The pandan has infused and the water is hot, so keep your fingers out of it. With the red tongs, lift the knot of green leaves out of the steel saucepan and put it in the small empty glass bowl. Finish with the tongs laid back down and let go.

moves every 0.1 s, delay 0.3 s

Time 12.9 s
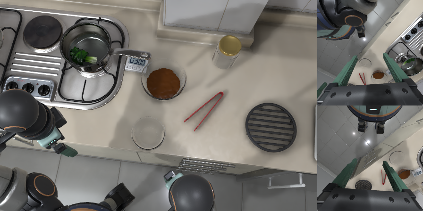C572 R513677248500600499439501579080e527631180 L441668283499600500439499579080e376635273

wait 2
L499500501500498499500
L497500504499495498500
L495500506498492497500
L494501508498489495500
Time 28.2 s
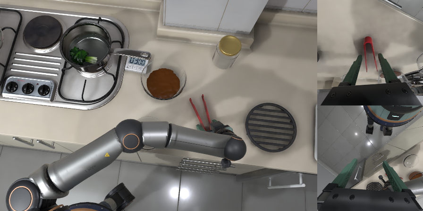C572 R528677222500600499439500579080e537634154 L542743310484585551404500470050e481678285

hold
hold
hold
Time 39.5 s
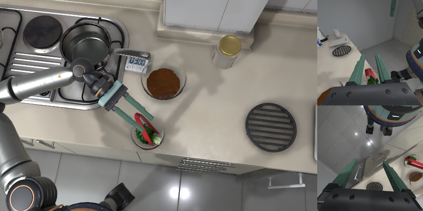C572 R528677222500600499439500579080e538634154 L492697297575531442439498421029e379689311

L488508514494490497500
L488510515493490497500
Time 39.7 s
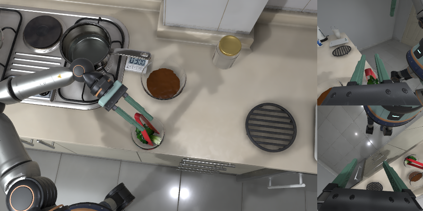C572 R528677222500600499439500579080e538634154 L492697298575531442439498420028e379689311

L493516510494492498500
L499520503497496499500
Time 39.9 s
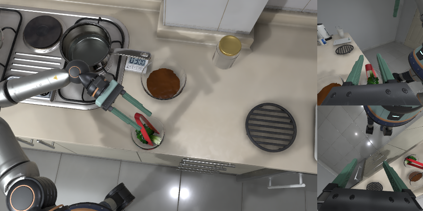C572 R528677222500600499439500579080e538634154 L489699300580527446445496417045e376689309

L503524498499498500500
L505524496
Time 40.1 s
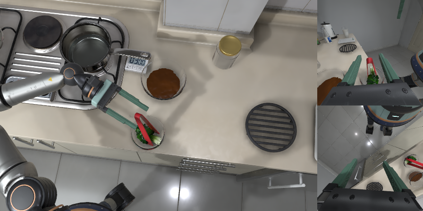C572 R528677222500600499439500579080e538634154 L487701304584523451451493413054e371690305

L505523496
L504521496
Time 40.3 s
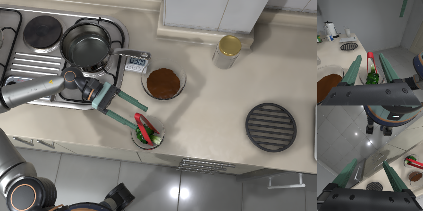C572 R528677222500600499439500579080e538634154 L487706304585521452453491412054e370690304

L503515497
L502507499
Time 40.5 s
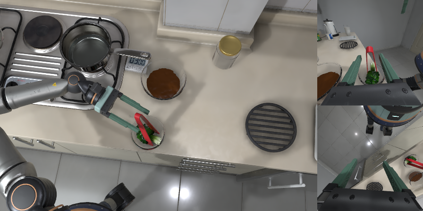C572 R528677222500600499439500579080e538634154 L488711302585521453453491412054e370690305

hold
hold
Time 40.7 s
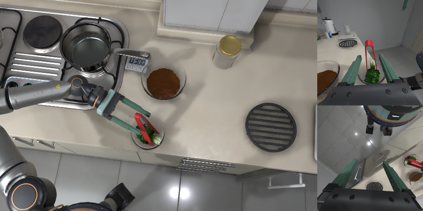C572 R528677222500600499439500579080e538634154 L489716302585521452453491412054e371690305

L499500500500500500475
hold
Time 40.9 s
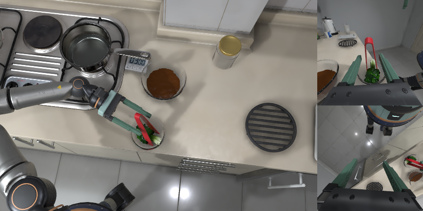C572 R528677222500600499439500579080e538634154 L489717301585521453453491412054e372690306

hold
hold
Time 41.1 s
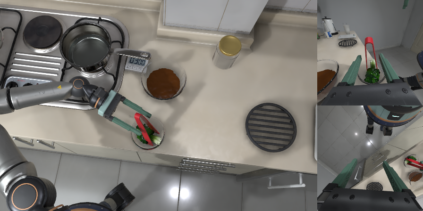C572 R528677222500600499439500579080e538634154 L489717302585521453453491412053e372690306

hold
hold
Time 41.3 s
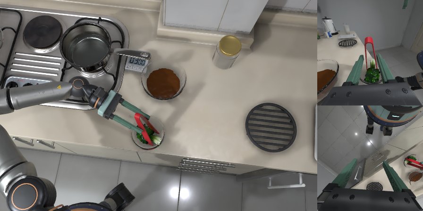C572 R528677222500600499439500579080e538634154 L489717301585521453453491412035e372690306

hold
hold
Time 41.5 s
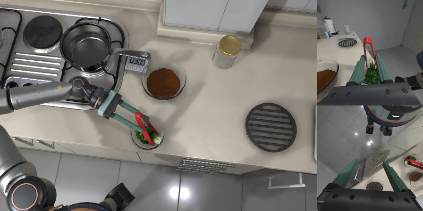C572 R528677222500600499439500579080e538634154 L489716301585521452453491412030e372690306

L501494499
L502487499
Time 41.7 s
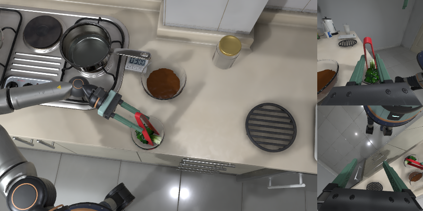C572 R528677222500600499439500579080e538634154 L489716301585521452453491412030e372690306

L502484499
L502484498
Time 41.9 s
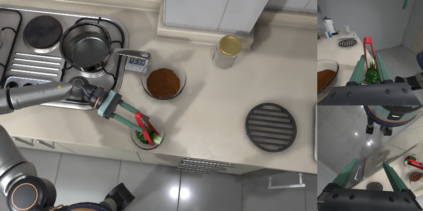C572 R528677222500600499439500579080e538634154 L489716301585521452453491412030e372690306

L502481498
L502476498
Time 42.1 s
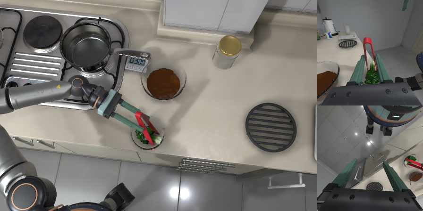C572 R528677222500600499439500579080e538634154 L490713301585521453453491412030e372690306

L502476498
L502480499
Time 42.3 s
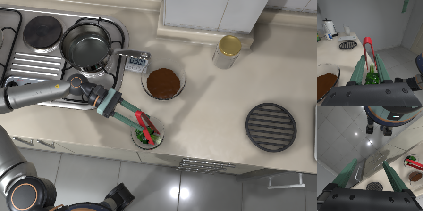C572 R528677222500600499439500579080e538634154 L490708301585522453453491412030e371690306

L501488499
hold
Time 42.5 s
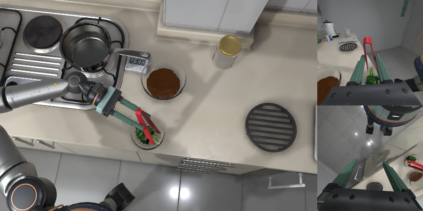C572 R528677222500600499439500579080e538634154 L490704301585522453453491412030e371690306

L500499500
hold
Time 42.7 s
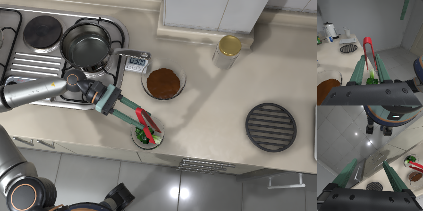C572 R528677222500600499439500579080e538634154 L491700300586522453454491412030e372690306

L501498500
L505490499504501502500
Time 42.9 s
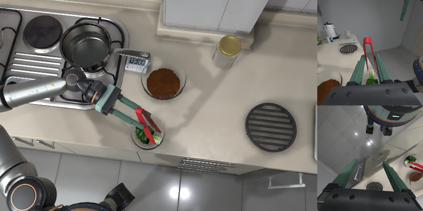C572 R528677222500600499439500579080e538634154 L491700300585522453454491412029e372690306

L510481498510501505500
L518476496516501509500
